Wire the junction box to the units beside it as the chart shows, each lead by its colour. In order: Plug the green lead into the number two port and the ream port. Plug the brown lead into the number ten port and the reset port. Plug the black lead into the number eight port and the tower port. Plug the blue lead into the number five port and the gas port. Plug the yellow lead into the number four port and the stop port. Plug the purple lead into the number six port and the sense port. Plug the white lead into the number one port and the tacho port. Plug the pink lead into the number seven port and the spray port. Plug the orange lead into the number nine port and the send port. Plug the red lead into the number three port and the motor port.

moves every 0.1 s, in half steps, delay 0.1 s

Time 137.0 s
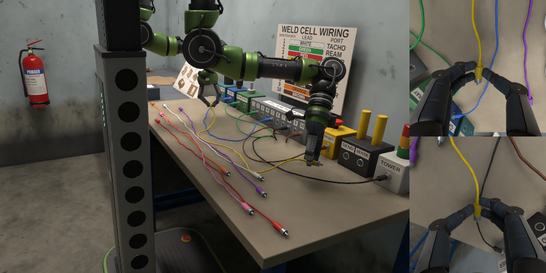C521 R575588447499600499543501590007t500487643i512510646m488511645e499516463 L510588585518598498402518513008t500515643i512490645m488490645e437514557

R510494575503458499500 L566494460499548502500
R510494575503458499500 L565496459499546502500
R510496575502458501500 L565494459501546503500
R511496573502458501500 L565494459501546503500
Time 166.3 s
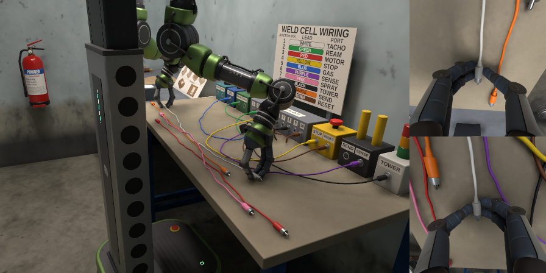C521 R539602450499600499583501556013t500483645i512513646m488513646e481514492 L452602626500600500409500458011t500517646i512488648m488488647e433515562

Rt500505498i500497499m500497499 Lt500472485i500521489m500521489
Rt500517493i500489495m500489495 Lt500470483i500523488m500523488
Rt500527486i500481490m500481490
R499504502t500528485i500479490m500479490 L503504499m500522489
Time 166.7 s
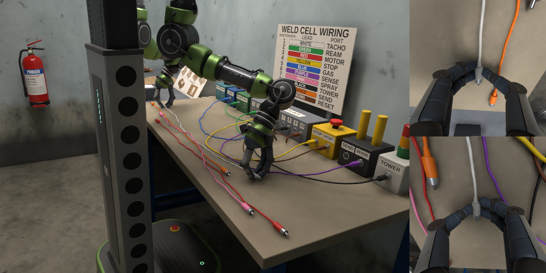C521 R539602450500600499583500556009t500484644i512511645m488511645e481515492 L452602626500600500409500458007t500515644i512490646m488490646e433515562

R502490501 L503492499501500498500
R503464507500498500500 L506466501
R508430517501496498500i500479490m500479490 L511432505502504497500
R509420543501488498500t500523488i500480490m500480490 L521420511502514497500t500477489i500519491m500518491
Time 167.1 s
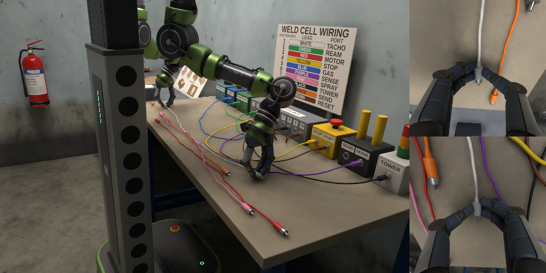C521 R540600451500600500583500556008t500486643i512511646m488511646e480515492 L453600626501600500409501458007t500514644i512490646m488490646e432515561

R511434580501478498500t500518492i500483492m500484492 L537434516502528497500t500479490i500517492m500517492
R512458613503468499500t500521490i500481491m500481491 L549456523501538498500t500476488i500520490m500519491
R514478633503462499500t500524488i500479490m500479490 L556476528499546502500t500477488i500519490m500518491
R513490642504458498500t500525487i500478489m500478489 L560488528499548502500t500480491i500517492m500516493
